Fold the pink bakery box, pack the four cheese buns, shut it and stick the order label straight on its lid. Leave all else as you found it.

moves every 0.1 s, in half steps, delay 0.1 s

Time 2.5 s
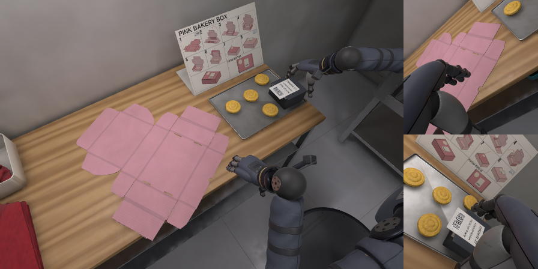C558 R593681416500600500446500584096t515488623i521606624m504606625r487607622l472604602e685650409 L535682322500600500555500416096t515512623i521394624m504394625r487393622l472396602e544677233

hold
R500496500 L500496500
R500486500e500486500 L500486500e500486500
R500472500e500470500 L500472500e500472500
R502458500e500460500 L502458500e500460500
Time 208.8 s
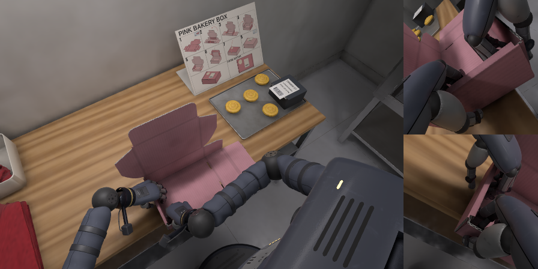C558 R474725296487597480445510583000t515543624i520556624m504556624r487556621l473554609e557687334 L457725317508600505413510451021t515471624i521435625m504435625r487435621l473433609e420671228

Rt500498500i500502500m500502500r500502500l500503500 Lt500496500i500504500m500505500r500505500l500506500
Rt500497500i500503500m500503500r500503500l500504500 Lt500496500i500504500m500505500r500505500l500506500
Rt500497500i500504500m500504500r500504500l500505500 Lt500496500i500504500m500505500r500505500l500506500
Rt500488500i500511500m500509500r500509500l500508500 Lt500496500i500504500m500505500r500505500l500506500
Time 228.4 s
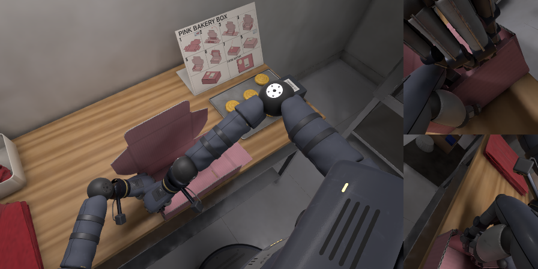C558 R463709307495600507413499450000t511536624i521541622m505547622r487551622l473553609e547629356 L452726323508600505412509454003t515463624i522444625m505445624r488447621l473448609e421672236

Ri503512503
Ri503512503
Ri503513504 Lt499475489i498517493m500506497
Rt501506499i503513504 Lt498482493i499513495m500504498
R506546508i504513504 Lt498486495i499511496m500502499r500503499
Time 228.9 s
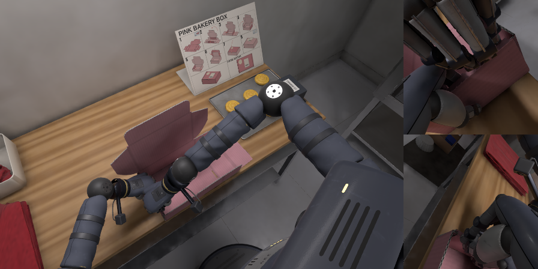C558 R463709307495600508413500450000t511536624i521540622m505546621r487551622l473553609e547629356 L452726323508600505411509454004t515463624i520444625m505445624r488447621l473448609e421672236

Ri504513504 Lt498490497i500509497m500501499r500502499l499500500
R506546508i504513504 Lt499492497i499507497
R506532506i504514504 L498502504t499493498i500506498m499500500l500499500
R508510504i504514504 Lt499494498
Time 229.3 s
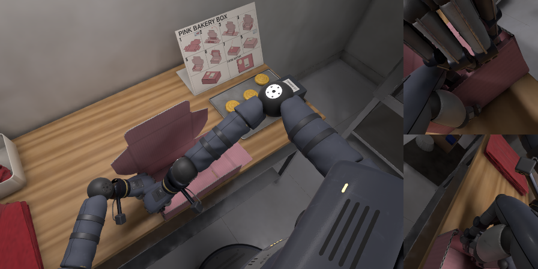C558 R463710307495600508413500450000t510536624i521540622m505546620r487551621l473553609e547629356 L452726323508600505411510454005t515464624i521444626m505445624r487447622l472447609e421672236

R506488502i504513503e504482502 L498500502i500505498e500500502
R504468500i503511502e504470502 L500500500t499495499r500501499e496494498
R502466498i501505501 L502498498
R502482498t500503499i499501500 Lt500495499i500504499m500499500
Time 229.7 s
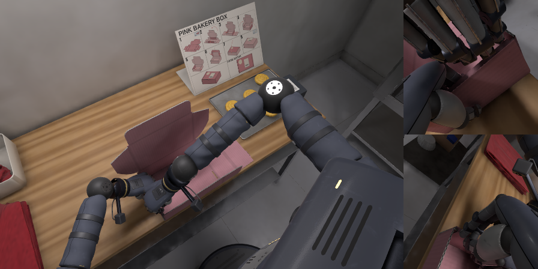C558 R464707307497600508413501450000t512540623i524550625m504552625r487551622l473553609e548626356 L452726324509599505412510454006t515465624i521444626m504444625r487447621l473447609e421671235

Rt500502499i498498500 Lt500496499
Lr501501500
Ri499498500 Li499505498
hold
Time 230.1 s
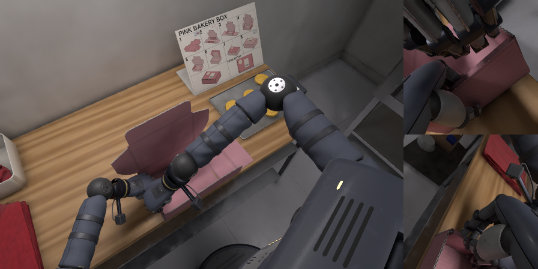C558 R464704307497600508413501451000t512541623i522551625m504552625r487551622l473553609e548624356 L452725323509600505412510454007t515465624i521443626m504443625r487446622l473446609e420671235

R504494500t499501500i499499500m500501500r500501500 Lt500492498i499508497m500501500r500502499
R516476506500502500500t499493502i500507501m500507501r500507501l499507501 L500500500500502500500t501482493i499513495m501504498r500503498
R530464517498506500500t499482502i500517502m500513501r500517501l499516501 Lt502472488i499518492m501507497r501505498l500501500
R545470533498518500500t500477501i500523500m500516500r500520500l499520500 L502500500500504500500t503471487i499519492
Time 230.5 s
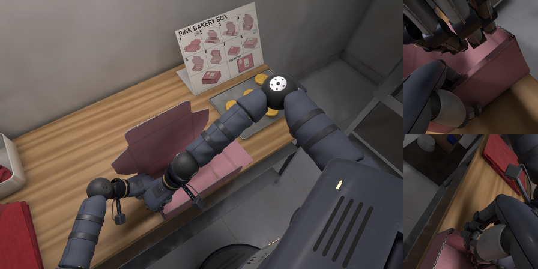C558 R467701308497600508413502451002t511538624i522553626m504556625r487555622l472557610e552622358 L452725323509599505411510455005t515464624i521444626m504444624r487447621l473446609e420671235

R557482550496528500500t501482500l501515499 Li499520491
R560490558494532500500t502491500i499510499m500510500r500509499l501508499 L500500500500504500500
R560492560494532500500t502498500l501504500e579496520 L500500500t501472487r500504498l500501500
R560492558496532498500l500502500
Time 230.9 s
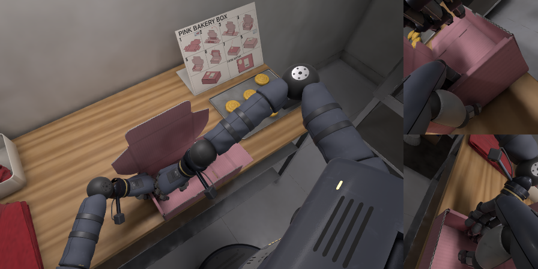C558 R478697319498600505405500470040t512518624i521574626m504571625r487573622l473575609e569620363 L452725323509600505410510458004t516463624i522444626m505445624r488447621l473447609e421671236

R558490558496532498500t502501500
R558490558496532500500
R560490560496532500500t501501500
R560492558496532500500e580496498
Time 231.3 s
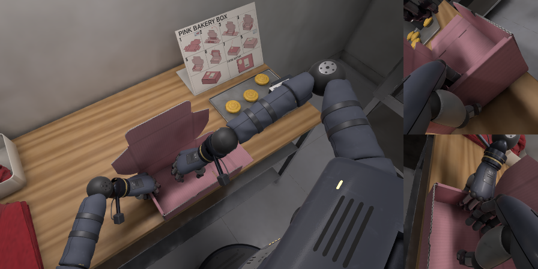C558 R491695332499600502400499494041t514519624i521574626m504573626r487574621l473576609e587621365 L452725323509599505410510458003t516463624i522444626m505445624r488447621l473448609e421671236

R553492552496528498500t501501500
R529496529498516498500
hold
hold
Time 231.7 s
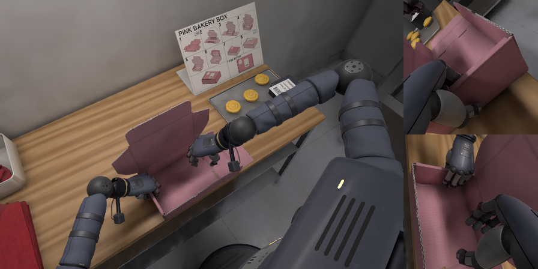C558 R500693340500600500401500510040t515519624i521574626m504573626r487574621l473576609e596620364 L452725323509600505410510458003t516463624i522444626m505445624r488447621l473448609e421671236

hold
hold
hold
Lt500473488r501504498l501501499
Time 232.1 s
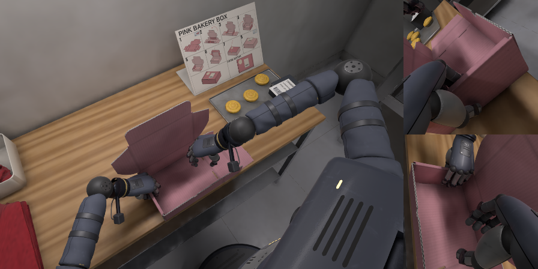C558 R500694340500600500401500510040t515519624i521574626m504573626r487574621l473576609e596620364 L452725323509599505410510458003t516463624i522444626m505445624r488447621l473448609e421671236

L500498500
hold
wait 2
B494500500
B481500500
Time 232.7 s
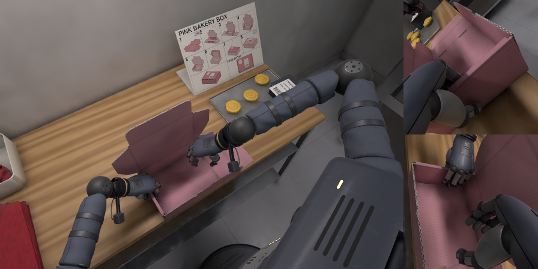C558 R500694340500600500401500510040t515519625i521574626m504573626r487574621l473576609e596620364 L452725323509600505410510458004t516463624i522444626m505445624r488447621l473448609e421671236

L502498496 B468500500
R506494490 Ll499499500 B464500500
B472500500
hold
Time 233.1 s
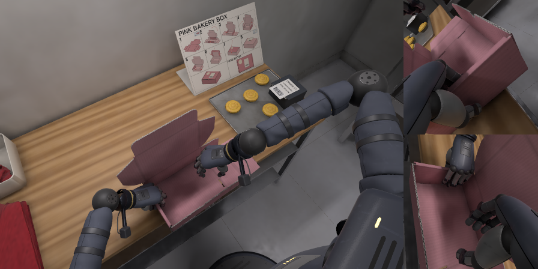C558 R508693327500600500401500510040t515519625i521574626m504573626r487574621l473576609e603620353 L460724310508600505410510458003t516463624i522444626m505445624r488448621l473448608e428671224

hold
hold
hold
hold
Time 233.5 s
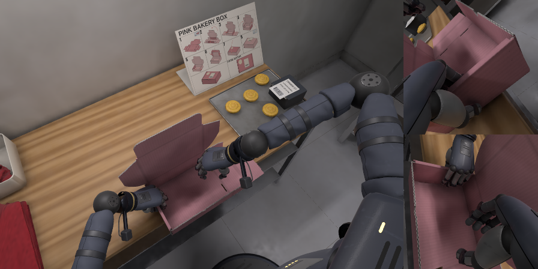C558 R507694329501600500401501510040t515519625i521574626m504573626r487574621l473576609e603620352 L459725312509600505410510458003t516463624i522444626m505445624r488447621l472447609e428671224

hold
hold
hold
hold
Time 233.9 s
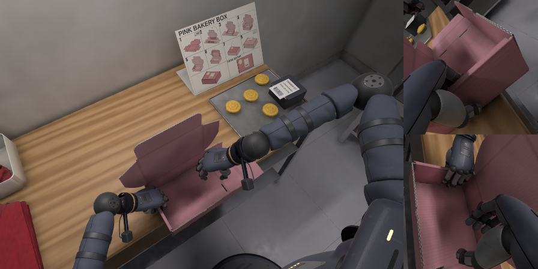C558 R507694328500600500401500510040t515519625i521574626m504573626r487574621l473576609e604620352 L459725311509600505410510458003t516463624i522444626m505445624r488447621l472447609e428671224

hold
R524502513500514500500 Lt500481493i498515494m500504499r500503499
R543508529500528498500 Lt500494499i500504499m500501500r500501500
R551510536500534498500 Lt500501500i500499500m500499500r500499500l500499500
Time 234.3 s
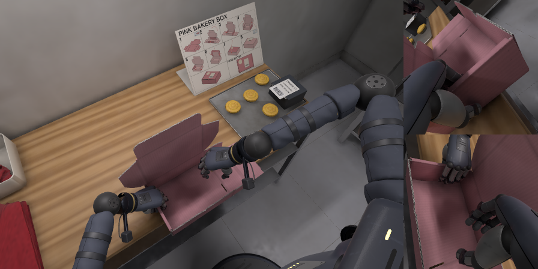C558 R512694331501600500402501520040t515519625i521574626m504573626r487574621l473576609e608622352 L459725311509599505410510458005t515464624i521444626m504445625r488447621l472447609e428671224

R551510536500534500500 L502494500t500502500i501498500m500498500r500498500l500497500
R551510534500534500500 L500470500t500503499i500497499m500496499r500496500l500496500
R551510534498532498500e542506485 L500440500t500504500i500495500m500495500r500494500l500494500
R551508534498532498500 L500422500t500510499i500488499m500489500r500491500l499487501e484470500
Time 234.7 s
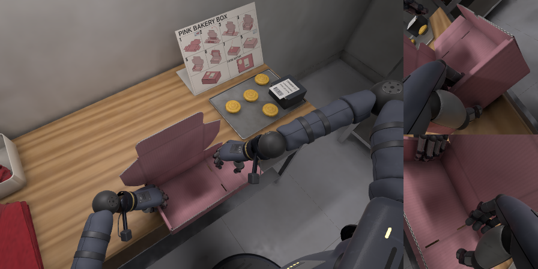C558 R522696338501600499409501541040t515519625i521574626m504573626r487574621l473576609e617625350 L459721312509599505410510458010t516467624i521441626m504442624r488444621l472444608e428670224

R551508536500534498500 L504420500t500508500i500490500m500491501r500492500
R547510537500532498500 L518434505498490502500i500494500r500491500l500491500
R539516541500530498500 L538458509496482504500l501495500
R518518555502524498500 L552478516494474508500m500499500r500496500
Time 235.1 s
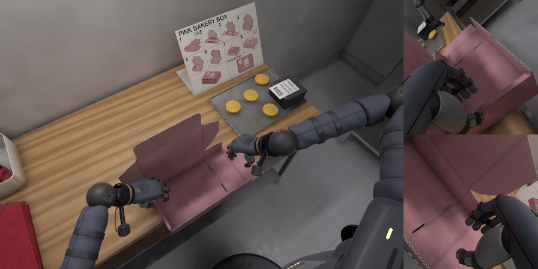C558 R533699347502600498423503564040t515519625i521574626m504573626r487574621l473576609e627626346 L463705312507600504413508451029t516475624i521431626m504432625r488433621l472431609e424664224

R496524566502518500500 L559492520494470508500
R476530577502514502500 L557506522494470508500t499500500
R468532583502512502500 L549518519496474506500
R466532583502510502500 L533548519498484502500
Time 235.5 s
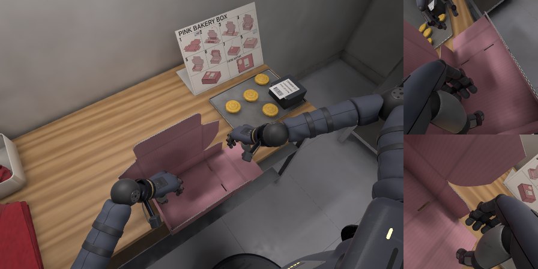C558 R530705363501600499432502573040t515519625i521574626m504573626r487574621l473576609e622629348 L475706317500600501425501434029t515476624i521431626m504432625r488431621l473429609e426665229

R466530577504508502500e456510515 L518576517
R479518549e470504509 L506586514500498500500
R492506516e486498504 L502580510
L502558506
